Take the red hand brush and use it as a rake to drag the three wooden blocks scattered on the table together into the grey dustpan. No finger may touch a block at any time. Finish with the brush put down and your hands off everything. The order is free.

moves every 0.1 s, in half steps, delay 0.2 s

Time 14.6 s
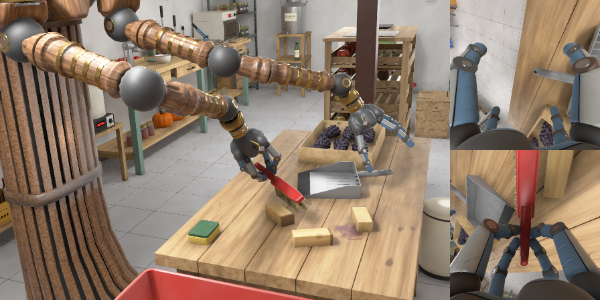C519 R527654642546586521415536539024t500476675i520505674m503520674r479496674e446557542 L635646666557582491432540438195t500610679i610500679m500390679r390500679e495559657

Rt502525482
Rt502525482
Rt502525482 Le512490513
Rt502525482 L498496501e515476516
Rt502525482 L498494501e518470518
Rt502526482 Le516472518
Rt502526482 Le514474519
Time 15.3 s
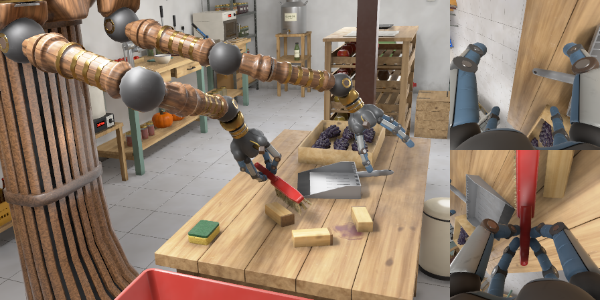C519 R527654642546586521415536539024t500476675i520505674m503520674r479496674e446557542 L635646666557582491432540438195t500610679i610500679m500390679r390500679e496554657

Rt502526482 Le517476522
Rt502526481 Le515478523
Rt502526481 Le518482524
Rt502526481 Le514480525
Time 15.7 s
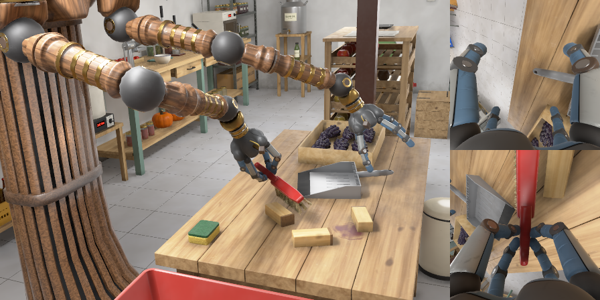C519 R527654642546586521415536539024t500476675i520505674m503520674r479496674e446557542 L635646666557582491432540438195t500610679i610500679m500390679r390500679e499547659

Rt502526481m478478485 Le511486524
Rt502526481 L496494499
Rt502526481
Rt502526481
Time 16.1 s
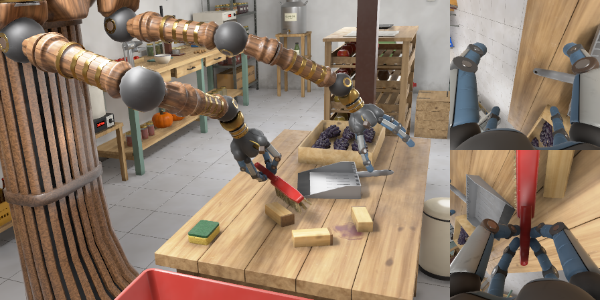C519 R527654642546586521415536539024t500476675i520505674m503520674r479496674e446557542 L635646666557582491432540438195t500610679i610500679m500390679r390500679e501542661

Rt502526481
Rt502526481
R500498500496500501500t502526481r527523480 L494500502
R507498502483500513500t502526481 L492514502
R510502505475500522500t502526481 L492530502e497550511
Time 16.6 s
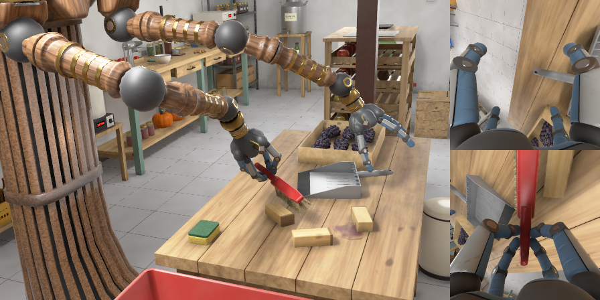C519 R527654642546587520415535539024t500476675i520505674m503520674r479496674e447557543 L635646666557582491432540438195t500610679i610500679m500390679r390500679e501542661

R505520509482500518500t502525482 L492540502
R496540501t502525482e510514526 L490544503
R478540490498500499500t502526482e493522498 L490534501
R466528483500504494500t502526482e487522485 L489526499
